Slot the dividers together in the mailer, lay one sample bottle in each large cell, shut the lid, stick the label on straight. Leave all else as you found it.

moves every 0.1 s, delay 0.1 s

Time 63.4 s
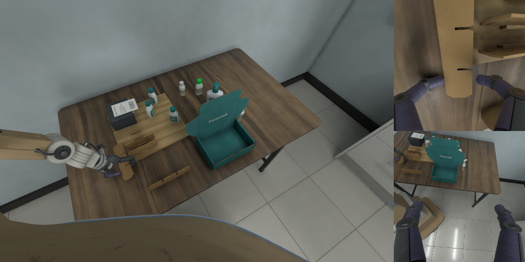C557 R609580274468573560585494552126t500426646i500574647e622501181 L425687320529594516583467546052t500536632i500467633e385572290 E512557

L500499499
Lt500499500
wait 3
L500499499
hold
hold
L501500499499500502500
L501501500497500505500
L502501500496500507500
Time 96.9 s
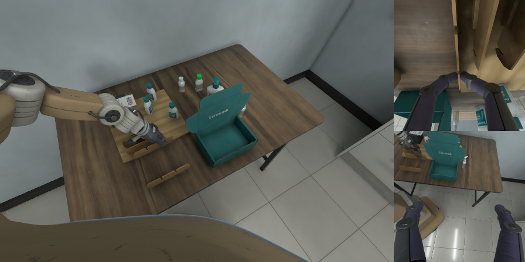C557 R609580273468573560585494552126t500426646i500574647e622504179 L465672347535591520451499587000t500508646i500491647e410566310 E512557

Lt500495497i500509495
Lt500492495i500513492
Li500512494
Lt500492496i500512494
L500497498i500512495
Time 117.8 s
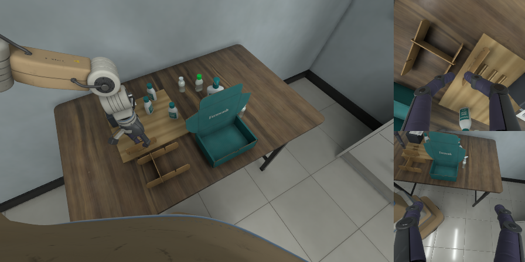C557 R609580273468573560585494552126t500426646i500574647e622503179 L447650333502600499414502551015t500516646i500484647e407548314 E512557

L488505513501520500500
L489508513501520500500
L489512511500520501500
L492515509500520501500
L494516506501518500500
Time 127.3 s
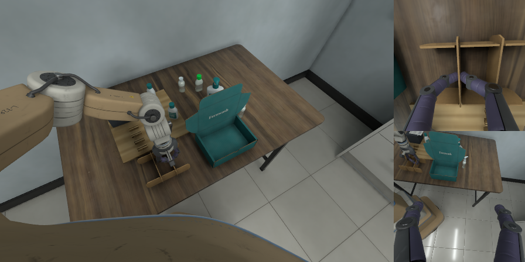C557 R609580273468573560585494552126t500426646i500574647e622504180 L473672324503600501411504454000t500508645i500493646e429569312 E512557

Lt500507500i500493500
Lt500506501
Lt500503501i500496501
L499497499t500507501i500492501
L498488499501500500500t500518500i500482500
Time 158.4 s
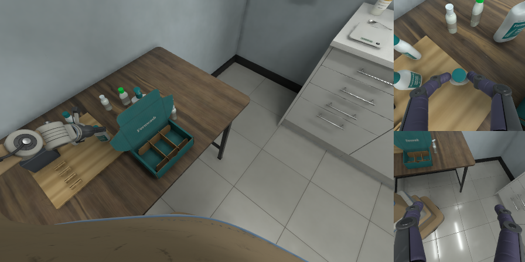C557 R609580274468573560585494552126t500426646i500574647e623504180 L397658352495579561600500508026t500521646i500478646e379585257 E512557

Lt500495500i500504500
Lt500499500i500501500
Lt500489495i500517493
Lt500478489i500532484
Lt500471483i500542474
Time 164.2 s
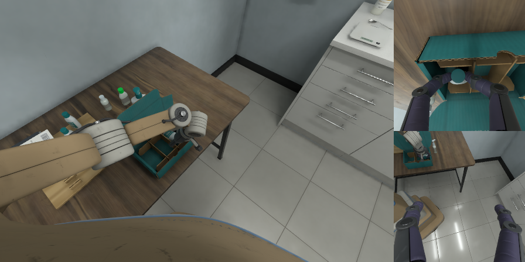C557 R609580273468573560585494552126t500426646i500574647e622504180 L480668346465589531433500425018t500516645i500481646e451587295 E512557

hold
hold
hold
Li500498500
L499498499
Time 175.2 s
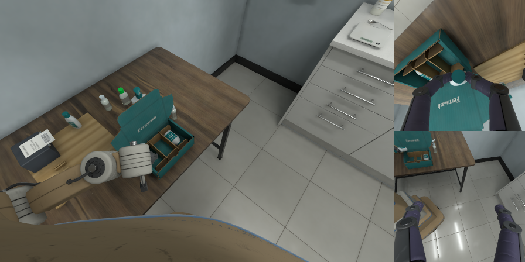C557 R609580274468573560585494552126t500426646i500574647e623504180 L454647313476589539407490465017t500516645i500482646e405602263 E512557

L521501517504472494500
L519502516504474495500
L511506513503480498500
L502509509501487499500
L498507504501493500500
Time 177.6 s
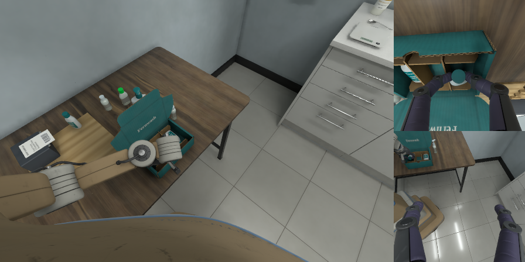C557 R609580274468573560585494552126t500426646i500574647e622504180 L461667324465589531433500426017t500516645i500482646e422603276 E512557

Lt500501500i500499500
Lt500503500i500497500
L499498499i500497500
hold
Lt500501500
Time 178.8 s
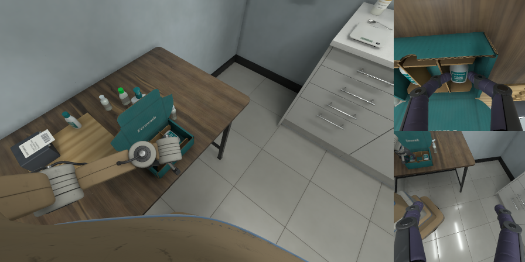C557 R609580274468573560585494552126t500426646i500574647e622504180 L461668324466589531433500426028t500523646i500478646e422603276 E512557

L497475498501499497500
L492470494503498491500
L485471489505496486500
L473474483505493484500
L463477477505491485500
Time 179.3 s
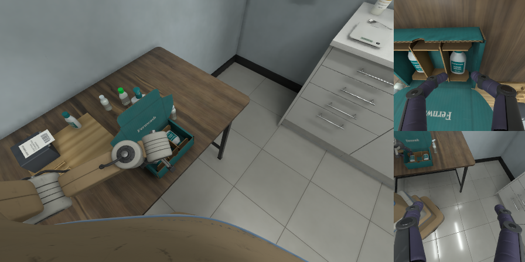C557 R609580274468573560585494552126t500426646i500574647e622504180 L458657322476591533436511424042t500529646i500471646e414603269 E512557

L456481475504488488500
L452484476504486491500
L448488480503485495500
L446490485504483497500
L445491494505480498500
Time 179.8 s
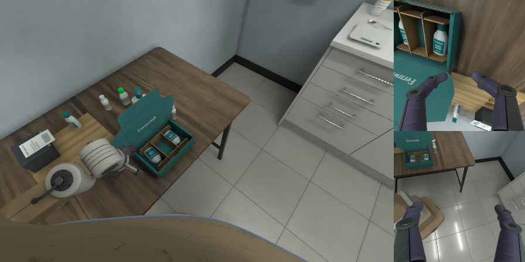C557 R609580274468573560585494552126t500426646i500574647e623504180 L437648311487592536457527414042t500530646i500471646e395599244 E512557

L445491503507477498500
L448492511508475497500
L452494517509474496500
L456495521510473494500
L461495522511474493500
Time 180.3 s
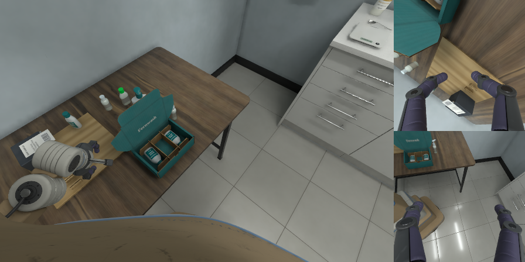C557 R609580274468573560585494552126t500426646i500574647e623504180 L411644313478589539496539408042t500530646i500471646e397597229 E512557

L464496524511474492500
L465497525511474491500
L467498526512474490500
L468499526512475490500
L469499527512476489500
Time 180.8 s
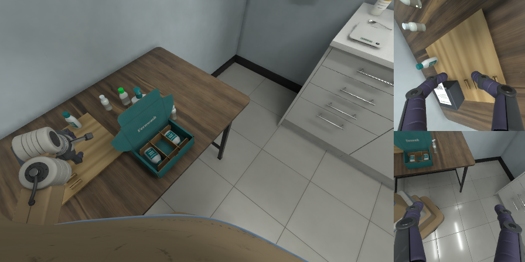C557 R609580274468573560585494552126t500426646i500574647e623504180 L393642326473586544542552426042t500530646i500471646e424608236 E512557

L470500528512476488500
L470500530512477487500
L470500532512477486500
L471500533512478485500
L470501535513479483500
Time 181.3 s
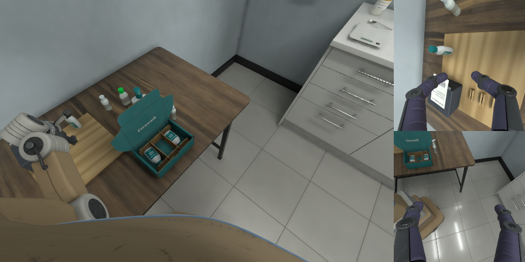C557 R609580274468573560585494552126t500426646i500574647e623504180 L378642340473582550578550461042t500530646i500471646e438607262 E512557

L470502536512480482500
L472503536511481481500
L472505535510483479500
L475508534509485478500
L480510528507489480500
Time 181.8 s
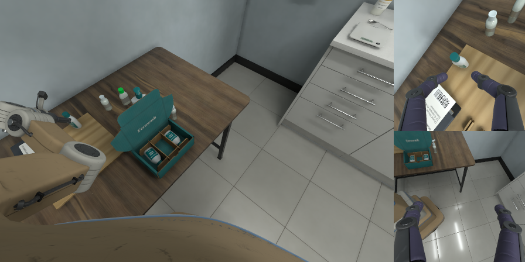C557 R609580274468573560585494552126t500426646i500574647e623504180 L363645358481580557597524500042t500530646i500471646e432596289 E512557

L487510520504493484500
L495505510502497491500
L499500504501499496500
hold
hold
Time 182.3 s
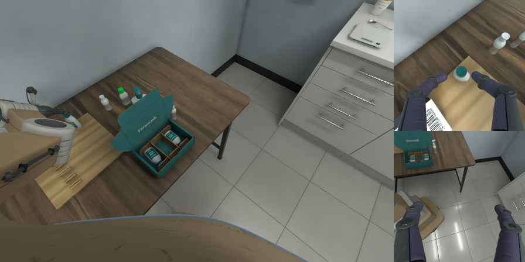C557 R609580273468573560585494552126t500426646i500574647e623504179 L358649367492579561599500513042t500530646i500471646e419587297 E512557

hold
hold
hold
L501498499
hold
hold
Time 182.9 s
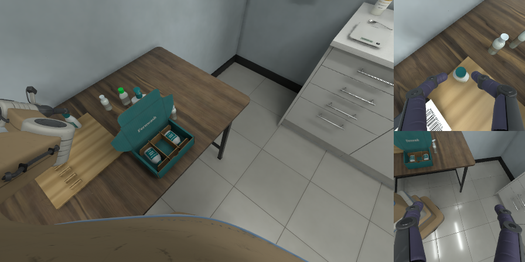C557 R609580273468573560585494552126t500426646i500574647e623504180 L358649367492579561599500512042t500530646i500471646e419587297 E512557

hold
L500509503
L501519507500501500500
L500521508
L500517506
L500509502
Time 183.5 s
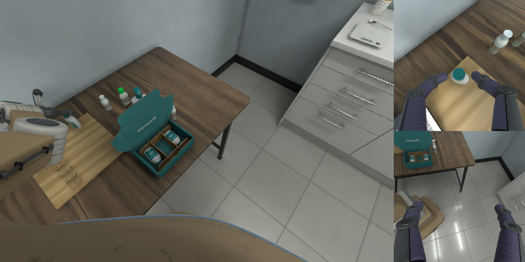C557 R609580273468573560585494552126t500426646i500574647e623504180 L358655370493579561599500512042t500530646i500471646e414586297 E512557

hold
hold
Lt500495500i500505500
hold
Lt500495500
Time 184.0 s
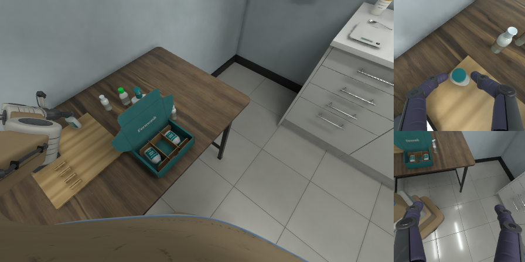C557 R609580273468573560585494552126t500426646i500574647e623504180 L358658370493579561599500512037t500527646i500473646e412586297 E512557

Lt500495500i500505500
Lt500495500
Lt500495500i500505500
Lt500495500i500504500
Lt500495500i500504500
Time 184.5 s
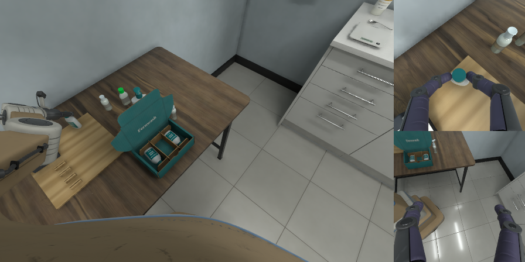C557 R609580273468573560585494552126t500426646i500574647e623504180 L358658370493579561599500512023t500519646i500479646e412586297 E512557

Lt500499500i500501500
Lt500489496i500517494
Lt500479489i500533483
Lt500471483i500542474
hold
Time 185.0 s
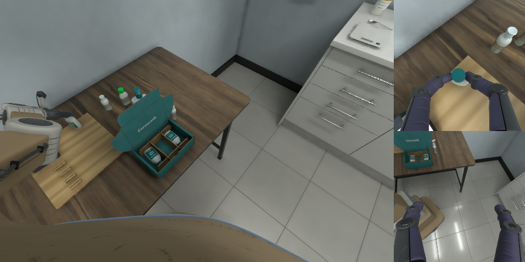C557 R609580273468573560585494552126t500426646i500574647e623504180 L358658370493579561599500512017t500516645i500482646e412586297 E512557

Lt500472485
hold
Li500542474
hold
L500497499
L501491498500500501500
L502485495500501504500
L506483487499502509500
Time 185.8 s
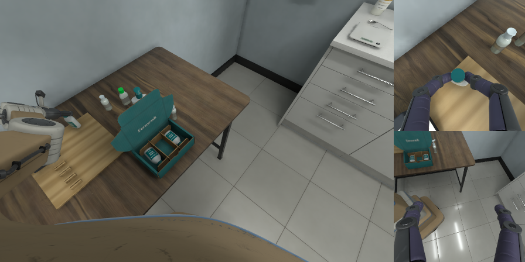C557 R609580273468573560585494552126t500426646i500574647e623504180 L358656370492579561599501511017t500515645i500482646e414586297 E512557

L512484479497504515500
L519486469495508520500
L525488462492513521500
L528492456490516521500
L530494455489518519500
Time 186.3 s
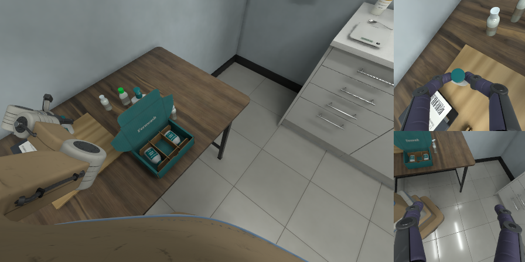C557 R609580273468573560585494552126t500426646i500574647e623504180 L366649356477579556595531496017t500515645i500482646e434597288 E512557

L530497456488520517500
L531498456487522516500
L530498458487522514500
L531498458487522513500
L531498460487523512500
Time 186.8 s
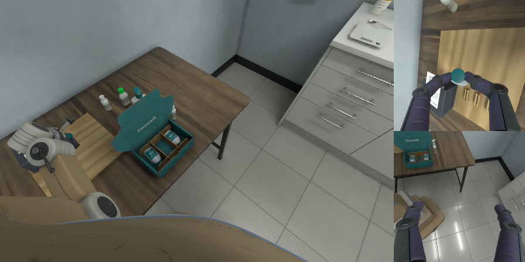C557 R609580274468573560585494552126t500426646i500574647e623504180 L382647334472583549574551456017t500515645i500482646e444607260 E512557

L531498462487524511500
L530498465487524509500
L532497467487525508500
L534497468487526508500
L537497469488527507500
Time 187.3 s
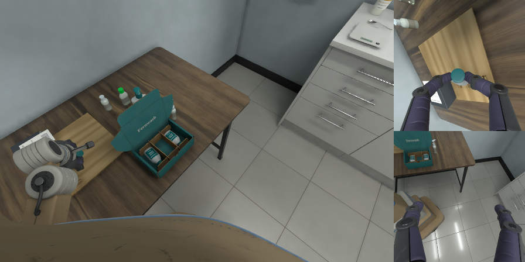C557 R609580274468573560585494552126t500426646i500574647e623504180 L400646314475588541533547418017t500515645i500482646e415604226 E512557

L540498470488528505500e427469493
L544497473489528503500e446474506
L548496477490527502500e465483514
L551496482492526501500
L554497491494524499500
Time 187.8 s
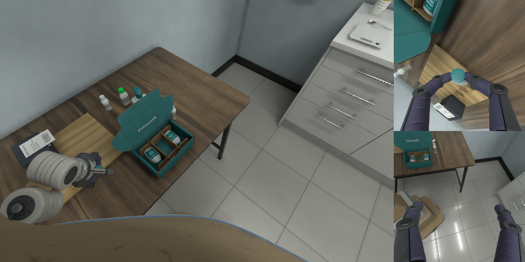C557 R609580274468573560585494552126t500426646i500574647e623504180 L420645302485593535492534406017t500515645i500482646e390592228 E512557

L555498500496522498500
L555499511497519499500
L551500519499517501500
L548501527500516504500
L546502532500515506500
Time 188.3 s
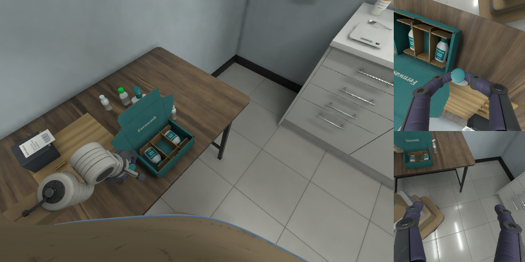C557 R609580274468573560585494552126t500426646i500574647e623504180 L448644306496594533460529413017t500515645i500482646e397600242 E512557

L544504536500513510500
L540506537499511513500
L537508539499509518500
L532510537498507521500
L523510531498504520500
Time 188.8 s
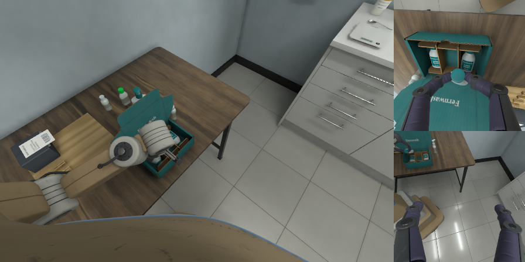C557 R609580274468573560585494552126t500426646i500574647e623504180 L469648325479592534438515423017t500515645i500482646e419604270 E512557

L512508520497501516500
L503504509498500509500
hold
L498499499
hold
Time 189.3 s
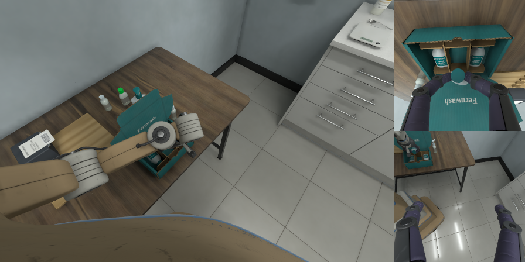C557 R609580273468573560585494552126t500426646i500574647e622504180 L473651333462587532435499424017t500515645i500482646e435600283 E512557

L499501500
L498509502501500500500
L496518504
L495524504
L495526503
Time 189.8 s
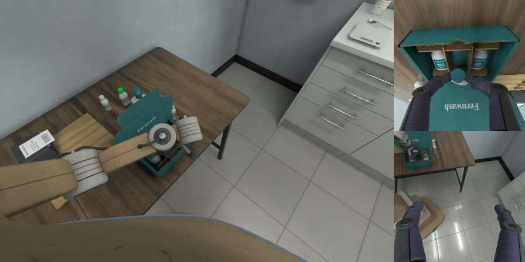C557 R609580274468573560585494552126t500426646i500574647e622504180 L473657334462587533435500424017t500515645i500482646e435599284 E512557

L497524502
L498521501
L499515500t500473486i500542473
L499510499t500479491i500534482
Lt500493498i500513496
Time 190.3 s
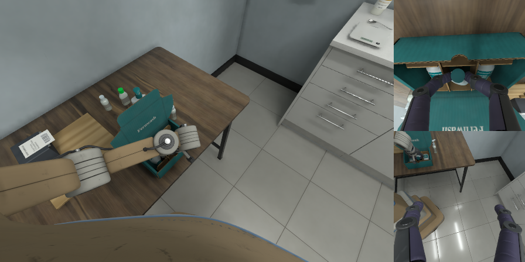C557 R609580273468573560585494552126t500426646i500574647e622504180 L472668335462587533435500424017t500515645i500482646e437599284 E512557

Lt500501500i500499500
Lt500502499i500497500
Lt500502499i500497500
hold
hold
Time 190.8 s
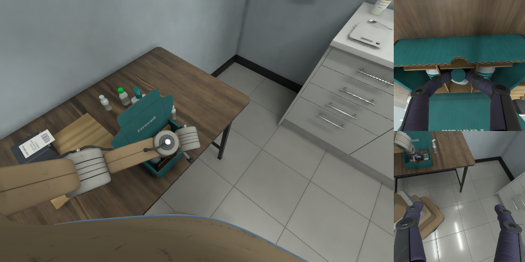C557 R609580274468573560585494552126t500426646i500574647e622504180 L472669335462587533435500424022t500519645i500479646e437599284 E512557

Li500498500
L499498499t500501500
hold
hold
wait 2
R500503511502497499500t500505500i500494500 L499487499501501499500t500503501
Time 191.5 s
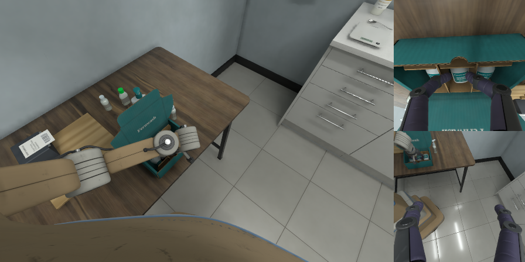C557 R609580274468573560585494552126t500426646i500574647e622504180 L472668335462587533435500424024t500519645i500478646e437599284 E512557

R502508525505493498500t500512500i500488500 L498476499503503496500t500497500i500508498
R505516538509488497500t500511500i500489500 L498475500507508491500t500488496i500520493
R507522546512484496500t500510499i500490499 L497478500511514486500t500479491i500531485
R505528549514481495500t500507500i500489500 L497478499513518484500t500505502i500494503
R501532548515480494500t500506500i500489500 L498475498513521483500
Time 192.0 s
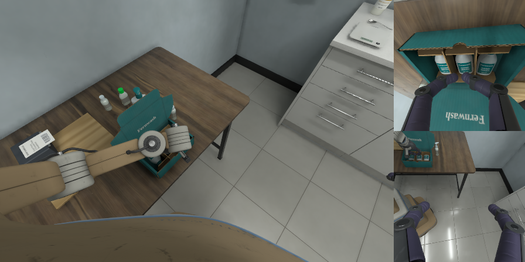C557 R612588291459566562573483566102t500440646i500559647e637520196 L472658335481586547426518435000t500508641i500496639e418598282 E512557

R495536546516479493500t500505500i500488500 L500471499512522482500
R489537544516480492500t500506500i500489500 L502467501510522482500
R482539542516479491500t500507500i500489500 L504461502508523481500
R477538539516479489500t500508500i500488500 L506457504507522479500e456471496
R471534536517478488500t500508500i500488500 L508451506504521478500
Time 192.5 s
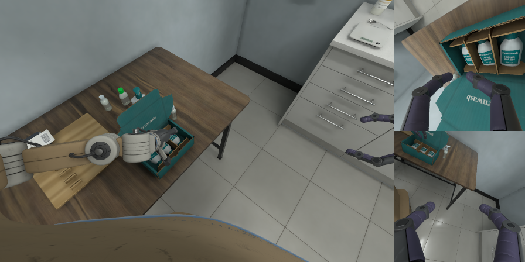C557 R608605312444556561545458579078t500449646i500543647e641545215 L474644336522577560419549468023t500520646i500480647e396588284 E512557

R468530532517479488500t500508500i500488500 L510448508501520478500
R467527529517479488500t500508500i500488500 L513446510497518479500
R468522526517480487500t500510500i500488500 L515446512495515481500
R470516522518481486500t500512500i500494500 L517448514492512484500
R471513520518481486500t500512500i500494500 L520448516490510487500
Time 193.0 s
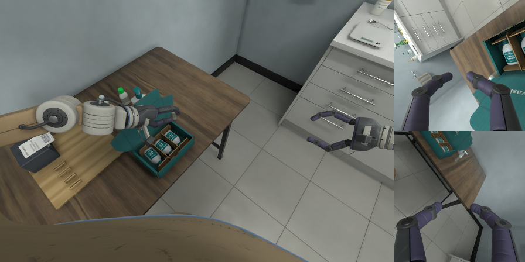C557 R593621328433552553503430571047t500462646i500526647e634563237 L482618340565560546436576492024t500520646i500480647e383573287 E512557

R473509517518482486500t500512500 L524449519488507491500
R477505515519483485500t500503499i500493498 L526451521486503494500
R481501513519483485500t500512496i500480493 L529454522484499497500
R483498512519483485500t500505499i500495498 L532456523482495499500
R486495511519483485500t500512497i500487495 L535460525480489501500
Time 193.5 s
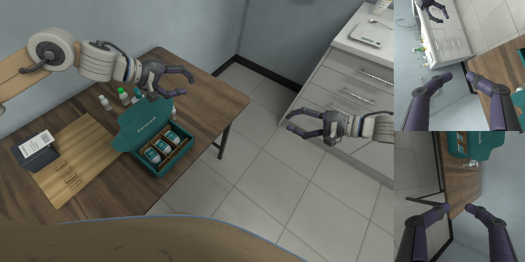C557 R580626337430553548464416540020t500477645i500514645e627565251 L495593350577557527447582479024t500520646i500480647e395563303 E512557

R489493510519484485500t500498502i500511504 L536466525479484502500
R492490510519484484500 L536472522479481501500
R494489508519484484500 L532479520479479500500
R495486507519483484500 L529484519480478499500
R496486507518483485500i500502500 L525488516482478499500
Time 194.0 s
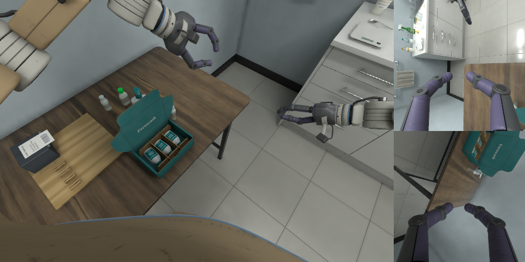C557 R575623343431556545435424496021t500480646i500518647e625561257 L513578362570567523458565437024t500520646i500480647e422548317 E512557

R497485508518483484500 L519491513485481499500
R498485508518483484500e496480514 L513494510488485498500
R497484507517482485500e494480515 L506497505494491499500
R496483508517481485500
R497483509516481485500 L498498499
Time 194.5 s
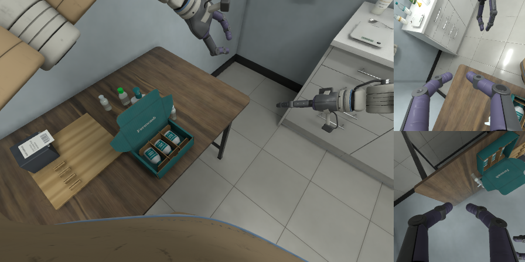C557 R574616348433561543426452453023t500480646i500520647e623552263 L522574369564572525481547414024t500520646i500480647e438539319 E512557

R497483509516481485500
R497482509516481485500
R496481509515481485500
R497482508512483487500
R497485506509487490500
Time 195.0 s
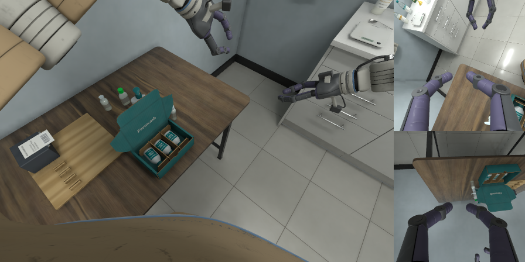C557 R573608353436567539440488421023t500480646i500520647e619542270 L522574369564572526481547414024t500520646i500480647e438539319 E512557

R498491503505493495500
hold
hold
R499498498500500500500
hold
hold
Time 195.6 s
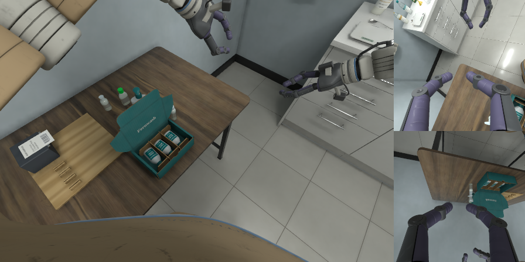C557 R573605355438569536450500414023t500480646i500520647e616538272 L522574369564572526481547414024t500520646i500480647e438539319 E512557

L497498497
hold
hold
hold
hold
B500498504
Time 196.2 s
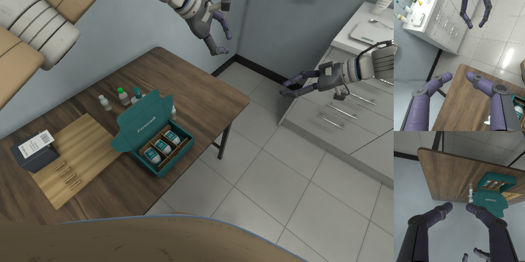C557 R573605355438569536450500414023t500480646i500520647e616538272 L522574369564572526481547414024t500520646i500480647e438539319 E512557

B501494513
B502490523
B503485532
B503481540
L500499498 B504478549
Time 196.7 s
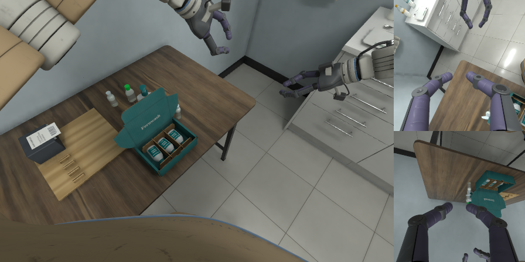C557 R573605355438569536450500414023t500480646i500520647e616538271 L522574369564572526481547414024t500520646i500480647e438539320 E512557

B505474557
B506472563
B507468570
B508467575
B508464580
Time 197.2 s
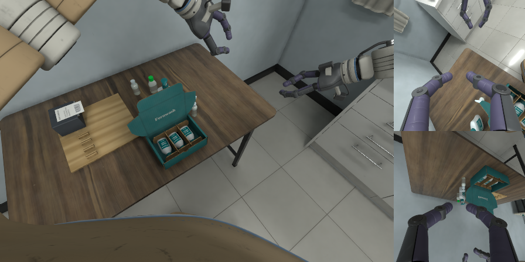C557 R573605355438569536450500414023t500480646i500520647e616538270 L522574369564572526481547414024t500520646i500480647e439539321 E512557

B508463582
B509461585
B509461587
B509462585
B509462584
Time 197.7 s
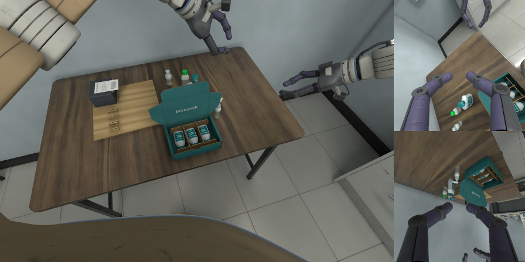C557 R573605355438569536450500414023t500480646i500520647e615538269 L522574369564572526481547414024t500520646i500480647e438539321 E512557

B508464581
B508465579
B507467574
B507468570
B506471564
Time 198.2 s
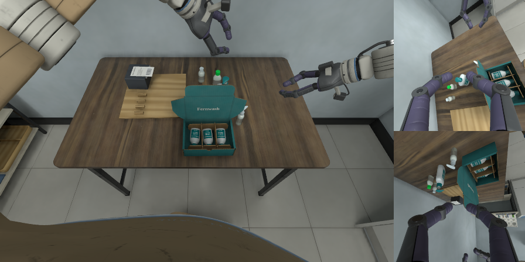C557 R573605355438569536450500414023t500480646i500520647e616538269 L522574369564572526481548414024t500520646i500480647e438539321 E512557

B505476554
B504479548
B503482540
B503486531
B502490521
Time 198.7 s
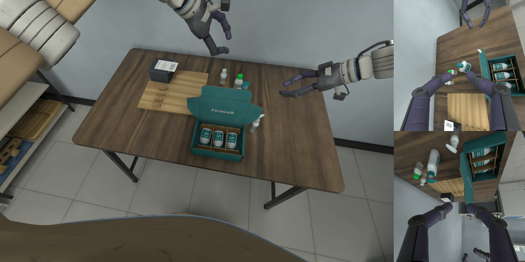C557 R573605355438569536450500414023t500480646i500520647e616538271 L522574369564572526481547414024t500520646i500480647e438539319 E512557

B501495512
hold
hold
hold
hold
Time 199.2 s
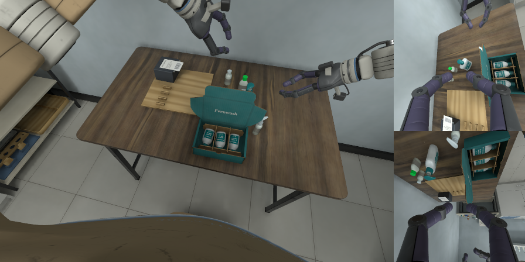C557 R573604355438569536450500414023t500480646i500520647e617538272 L522574369564572526481547414024t500520646i500480647e437539319 E512557

hold
R499500498 L499501498
R498506498e496511504 L498506498e504510500
R498514498e495521504 L498514498e506520500
R498521498e495528504 L498522498e506526499
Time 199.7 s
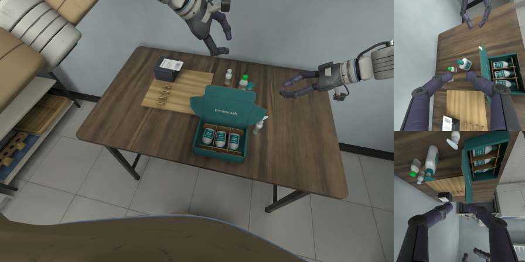C557 R573605355438569536450500414023t500480646i500520647e616538273 L522574369564572526481548414024t500520646i500480647e438539319 E512557

R499524499e494528504 L499525499e505528499
R499522499e495526504 L499523498e504525500
R498520498e496525504 L499521498e504524500
R499519498e496525503 L498519498e504523500
R499522498e496526504 L498522498e504525500
